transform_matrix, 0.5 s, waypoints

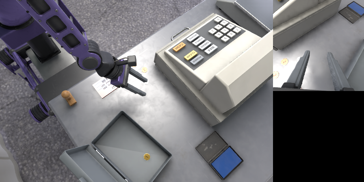R 543 213 118, 46 47 -75, 71 -71 0, 43. Camera 728 27 766, -27 23 -94, 61 79 1
matrix: 0.532 0.708 0.464 0.543 0.531 -0.706 0.469 0.213 0.660 -0.003 -0.751 0.118; gripper: 0.043

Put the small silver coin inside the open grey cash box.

matrix: 0.676 0.638 0.369 0.504 0.561 -0.770 0.303 0.269 0.478 0.002 -0.878 0.030
